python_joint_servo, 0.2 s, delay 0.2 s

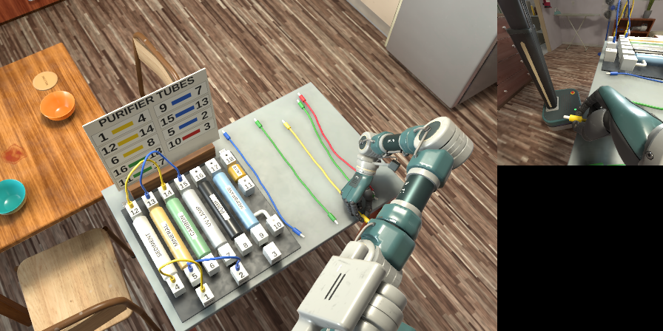R joints 37 102 -98 85 -29 74 76, 109 -467 812, -52 27 -81, 47 88 -1, 0, tips 15 35 124, 17 56 125, 6 44 69, -10 40 61, -21 40 55. Torso joints 690. Base. Camera 132 190 2092, 25 -43 -87, -87 -49 -1
arm.servo_j([0.652, 1.773, -1.712, 1.478, -0.499, 1.299, 1.320])
arm.gripper.move(0.000)
arm.move_thumb(0.015, 0.035, 0.124)
arm.move_index(0.017, 0.056, 0.125)
arm.move_middle(0.006, 0.044, 0.069)
arm.move_ring(-0.010, 0.040, 0.061)
arm.move_little(-0.021, 0.040, 0.055)
torso.move(0.690)
base.move(0.000, 0.000, 0.000)

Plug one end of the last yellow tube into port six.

arm.servo_j([0.652, 1.774, -1.704, 1.479, -0.500, 1.313, 1.329])
arm.move_thumb(0.020, 0.070, 0.106)
arm.move_index(0.023, 0.022, 0.105)
arm.move_middle(0.006, 0.044, 0.065)
arm.move_ring(-0.010, 0.041, 0.057)
arm.move_little(-0.021, 0.041, 0.052)
